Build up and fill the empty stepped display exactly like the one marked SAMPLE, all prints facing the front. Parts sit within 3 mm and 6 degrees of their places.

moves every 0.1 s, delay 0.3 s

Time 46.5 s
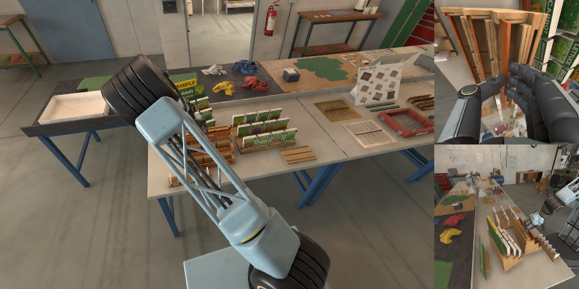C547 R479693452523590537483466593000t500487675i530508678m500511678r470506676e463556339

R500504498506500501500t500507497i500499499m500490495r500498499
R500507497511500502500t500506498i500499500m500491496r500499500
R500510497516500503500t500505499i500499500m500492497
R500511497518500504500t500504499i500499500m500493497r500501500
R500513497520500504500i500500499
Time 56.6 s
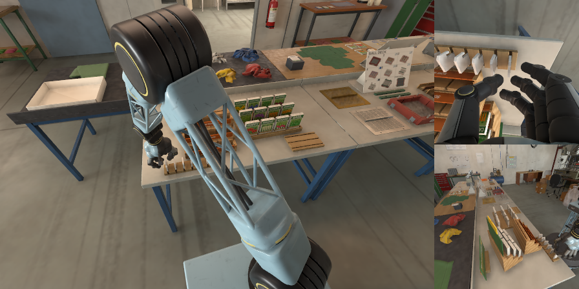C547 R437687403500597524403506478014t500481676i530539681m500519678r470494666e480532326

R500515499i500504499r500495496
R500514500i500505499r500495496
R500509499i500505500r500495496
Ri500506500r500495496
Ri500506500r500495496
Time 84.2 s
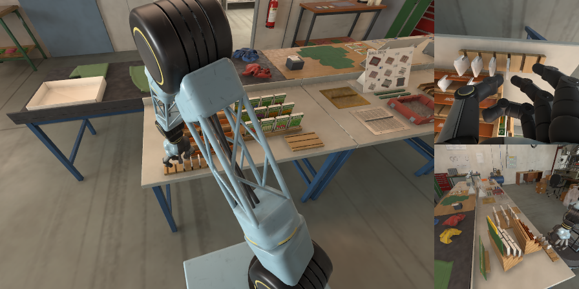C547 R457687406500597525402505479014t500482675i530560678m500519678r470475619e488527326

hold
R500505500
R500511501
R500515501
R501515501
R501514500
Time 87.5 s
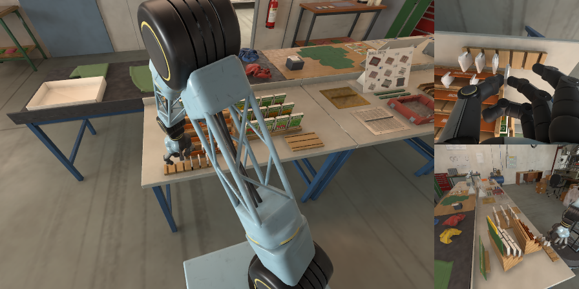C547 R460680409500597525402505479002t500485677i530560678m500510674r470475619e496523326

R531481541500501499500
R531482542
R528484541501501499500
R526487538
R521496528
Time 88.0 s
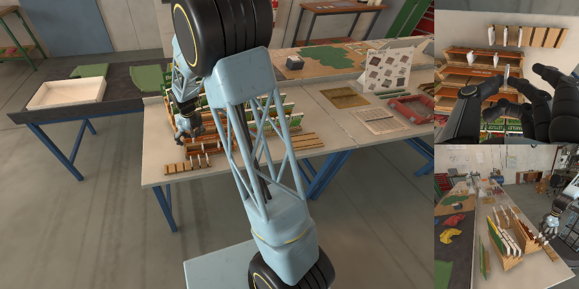C547 R474667429501597525402507480002t500485677i530560678m500510674r470475619e505523332

R514504518
R506506508
hold
hold
hold
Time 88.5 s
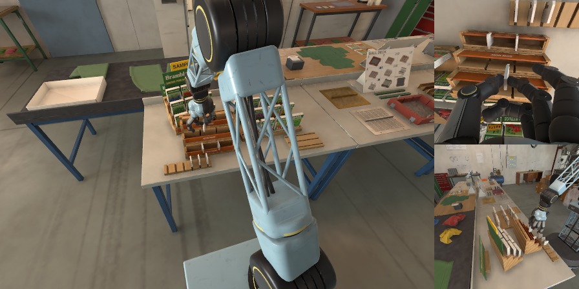C547 R485664443502597525402507481002t500485677i530560678m500510674r470475619e509526339

hold
R494500499501501499500
R488500497502501498500
R484501496502501498500
R485501496502501498500
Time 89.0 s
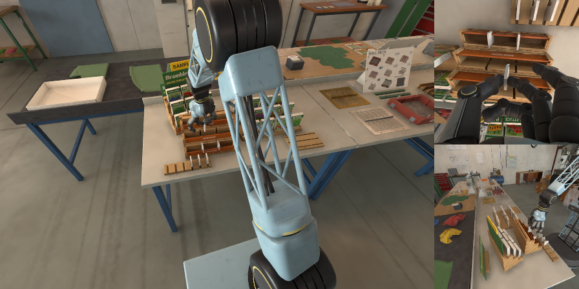C547 R485664444502597526402508481002t500485677i530560678m500510674r470475619e508526338

R491502498
R497503499
R501506500
R501508500
R500507500
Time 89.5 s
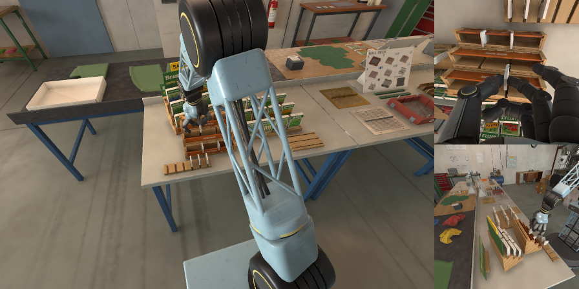C547 R478665442506596528402511483002t500485677i530560678m500510674r470475619e503527337

hold
hold
R500499500
R499501500
R500506501501500500500
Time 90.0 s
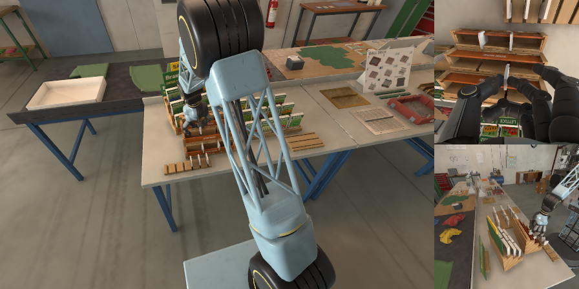C547 R479667442506596528402511483002t500485677i530560678m500510674r470475619e502528338

R500512502502500500500
R500516501
R500517500500500500500
R500516499499500500500
R500516499499500500500
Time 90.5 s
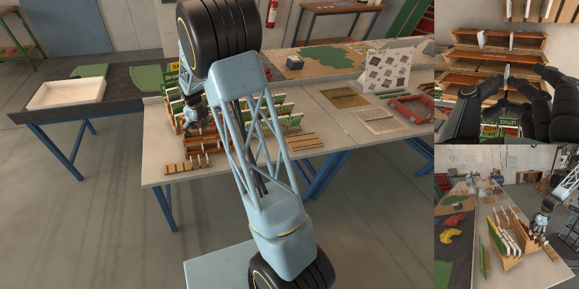C547 R478671443506595530402511483002t500485677i530560678m500510674r470475619e500529339

R500516500499500500500
R501515501
R501509501
hold
hold
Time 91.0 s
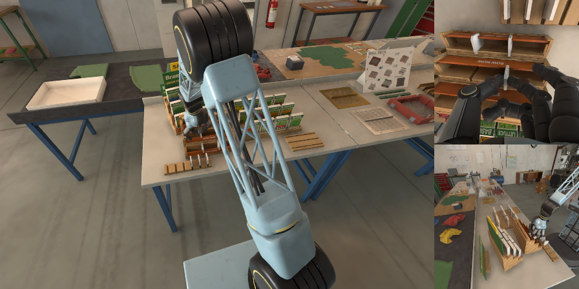C547 R478679443506596528402511483002t500485677i530560678m500510674r470475619e499533344

hold
Rt500496499m500503500
hold
hold
Rt500495500m500504500
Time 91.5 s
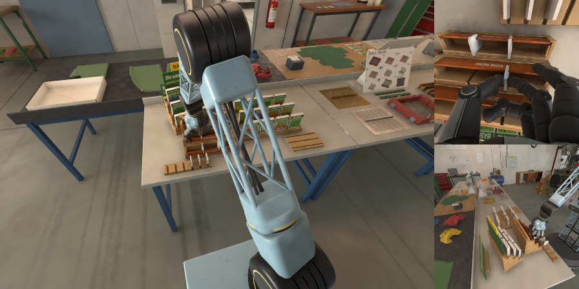C547 R479681443506596528402511483002t500485677i530560678m500510674r470475619e498534344

R500500500t500498500m500506502
Rt500500501m500504502
Rt500502500m500501501
Rm500500501
hold
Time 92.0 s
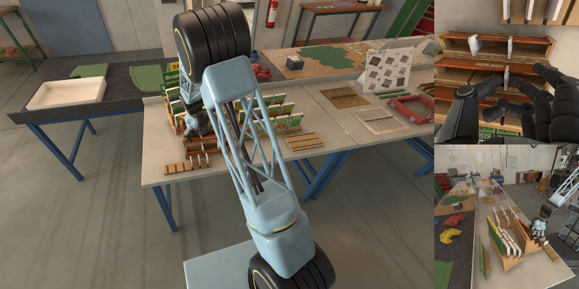C547 R479681443506596528402511483014t500479676i530560678m500516675r470475619e498534344

Rm500500501
Rm500500501
Rm500501501
R500498500m500501501
R500488500m500501501
R499478497e503490488
R495477483499499501500e503484480
R490483467e504481475
R487493456499499502500e502482473
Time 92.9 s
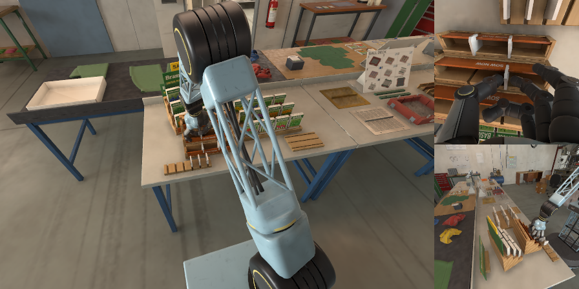C547 R479679443506596528402511483014t500481676i530560678m500518678r470475619e499533343

R485500453499499502500
R485508453498499502500
R486513454498498501500
R488521460498498501500
R490527468498499501500
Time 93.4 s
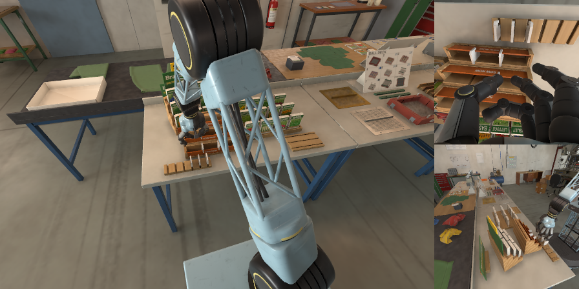C547 R473673424502596527402508481015t500481676i530560678m500518678r470475619e499523329

R494529481
R497524492
R500514498
R501505500500500501500
hold
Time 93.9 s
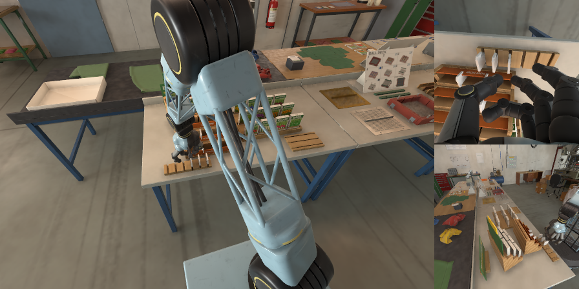C547 R467685408501597525402506479014t500481676i530560678m500518678r470475619e494526328

hold
R499505500
R500511500
R500515500
R500514500
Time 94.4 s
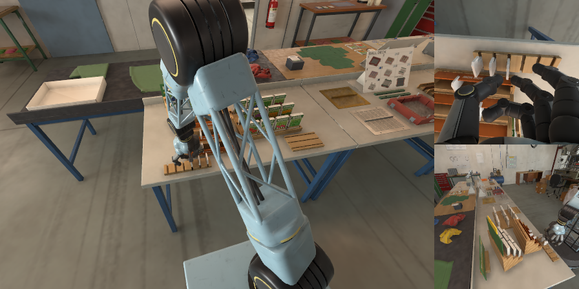C547 R468687408500597525402505479014t500481676i530560678m500518678r470475619e494526330

R500513500
R500512500
R500508500
hold
hold
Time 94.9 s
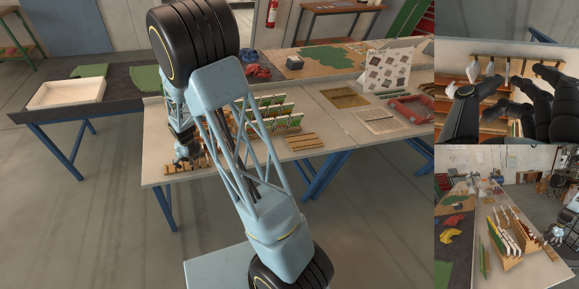C547 R467694408500597525402505479014t500481676i530560678m500518678r470475619e491530334

hold
Rt500504500m500495499
Rm500494498
Rm500494498
Rt500502500m500494498
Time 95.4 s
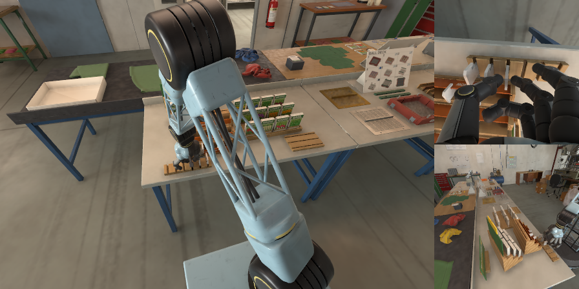C547 R467696408500597525402505479013t500482676i530560678m500518678r470475619e490531334

Rm500494497
Rm500494497
Rt500502499m500494497
Rt500503499m500494497
Rt500505499
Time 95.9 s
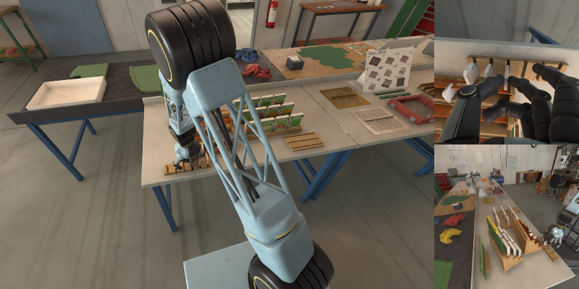C547 R467696408500597525402505479003t500484676i530560678m500510675r470475619e490531334

hold
Rt500506498
hold
R500498500
R500487501
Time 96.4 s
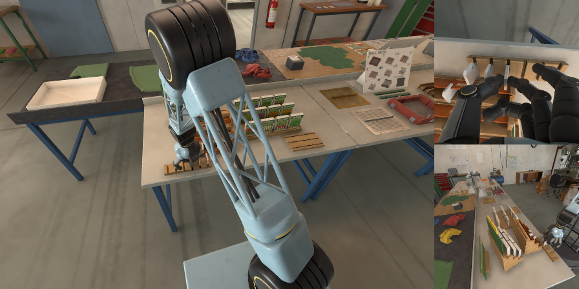C547 R467696408500597525402505479002t500485676i530560678m500510675r470475619e490531334

R501473502
R505459507
R510454513
R517456524500500499500e524484489
R523462531500500498500e520491496
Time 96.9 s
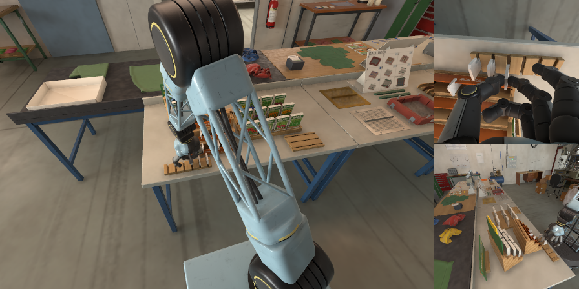C547 R468686409500597525402505479002t500486676i530560678m500511675r470475619e495526330

R526469538500501498500e517496505
R529474541e516500510
R530477543500501498500e515502513
R530479542e514504515
R529483541501501498500
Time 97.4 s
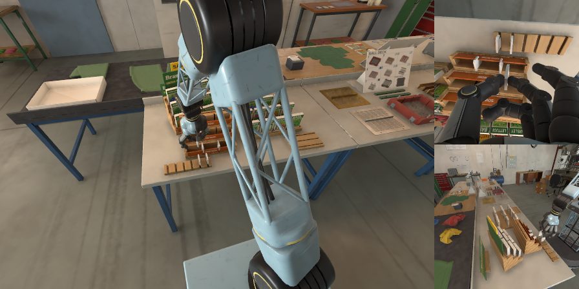C547 R480667425502597525402507480002t500486676i530560678m500511675r470475619e506521328

R527490538
R519503527
R511512515
R504512505501500499500
hold
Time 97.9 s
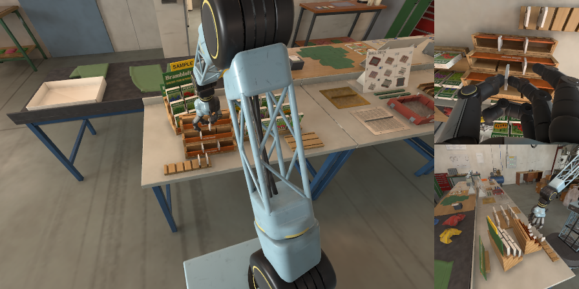C547 R494661444504597525402510480002t500486676i530560678m500511675r470475619e512524337

hold
hold
R506500501500501501500
R512500502499501501500
R516499503499502501500
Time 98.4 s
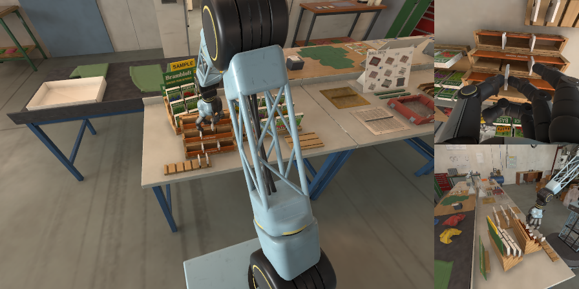C547 R495664446505596526402511481002t500486676i530560678m500511675r470475619e511526339

R514500503499501501500
R509501502499501501500
R504503501
R501506500
R500508499
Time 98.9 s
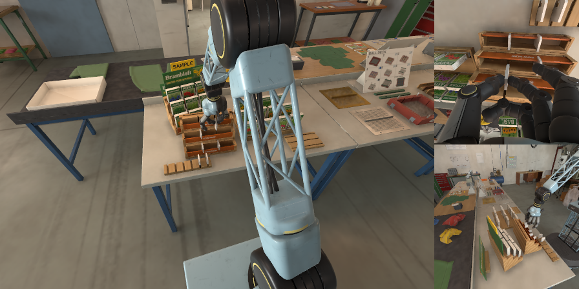C547 R501664447504597524402509483002t500486676i530560678m500511675r470475619e515526341

R500506500
R500503500
hold
hold
R500506501501500500500
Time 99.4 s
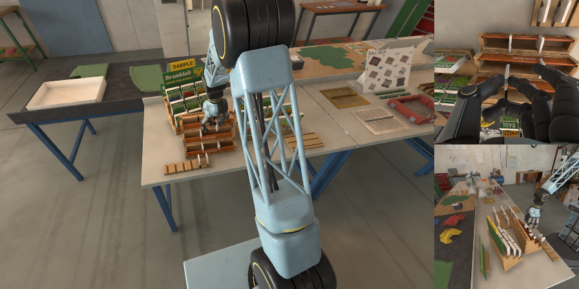C547 R501667447504597524402508483002t500486676i530560678m500511675r470475619e515527342

R500513502502500500500
R500517501
R500516500500500500500
R501515499499500500500
R501516499
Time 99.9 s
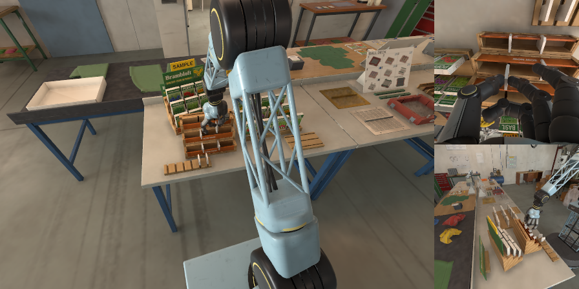C547 R501671447504597525402509483002t500486676i530560678m500511675r470475619e514528344

R500517500499500500500
R499515500
R500510500
R500503500
hold
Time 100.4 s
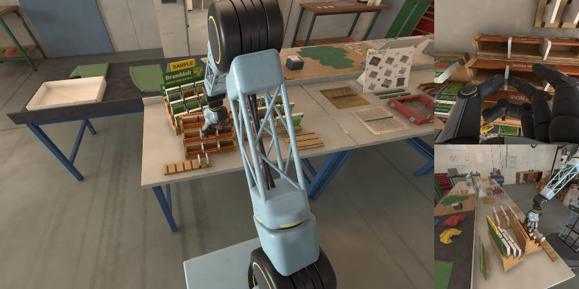C547 R501680447504597524402509483002t500486676i530560678m500511675r470475619e513532349

hold
Rt500495500m500503500
Rt500496499
hold
Rt500497499m500503499
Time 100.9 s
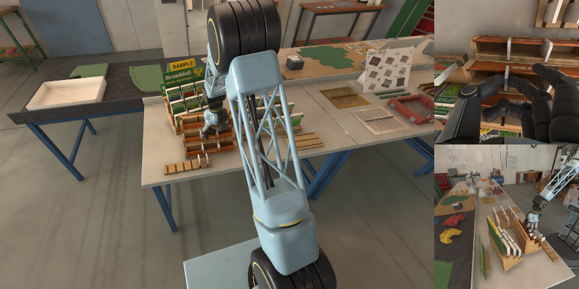C547 R501680447504597524402508483003t500485676i530560678m500511675r470475619e513532349

Rt500499500m500506502
Rm500504502
Rt500500501m500501501
Rm500500501
hold
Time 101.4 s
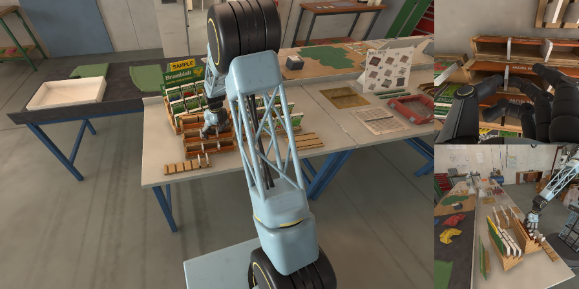C547 R501680447504597524402508483013t500481676i530560678m500517676r470475619e513533349

hold
Rm500501501
hold
R500498500m500501501
R500487500
R498475497
R491472485500499500500
R482479471500499501500
R476496461500499501500
R474510456500499501500e485491478
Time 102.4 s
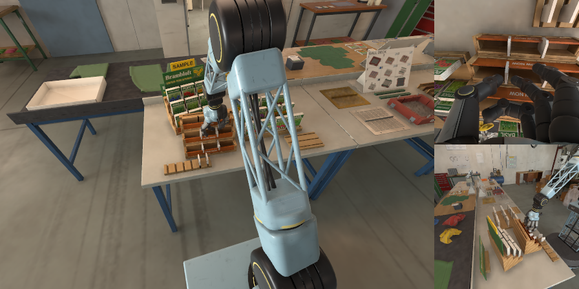C547 R499673445504597524402508482015t500481676i530560678m500519678r470475619e513528344

R473521455500498501500e481495483
R472523456
R474523457500499501500
R476523460
R483521470499499501500
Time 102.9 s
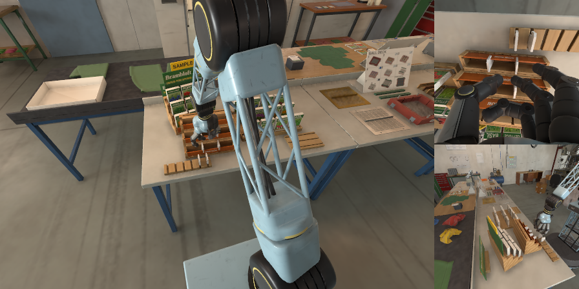C547 R486677424501597525402507480015t500481676i530560678m500519678r470475619e506523333

R489518481
R496512492
R498505497
hold
hold
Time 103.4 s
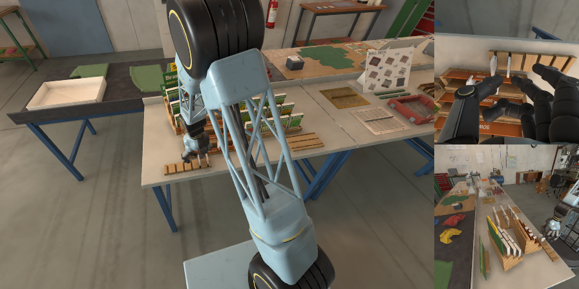C547 R478687410500597525402506479015t500481676i530560678m500519678r470475619e499525331

R500505501
R500511501
R500515501
R500515500
R500514500
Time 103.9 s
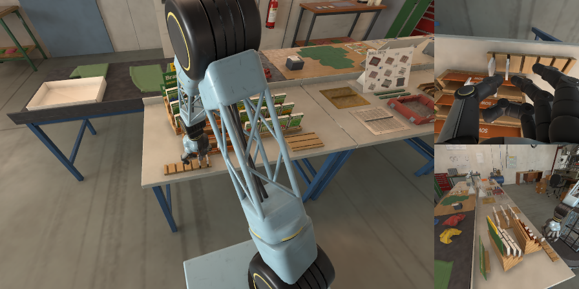C547 R477689410500597524402505479015t500481676i530560678m500519678r470475619e499526333

R500512500
R500508500
hold
hold
hold
